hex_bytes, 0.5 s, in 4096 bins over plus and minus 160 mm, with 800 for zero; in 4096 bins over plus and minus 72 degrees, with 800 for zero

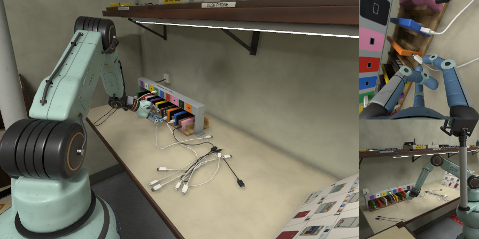R -93 483 956, 76 55 34, -51 83 -22, 26, tips 0 29 102, 15 9 146, -15 8 146. Base. Camera 536, 0 46 89, 100 -1 0

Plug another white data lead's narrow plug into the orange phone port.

7F58158AE81A80F803D14800800800800800800800800800800800800
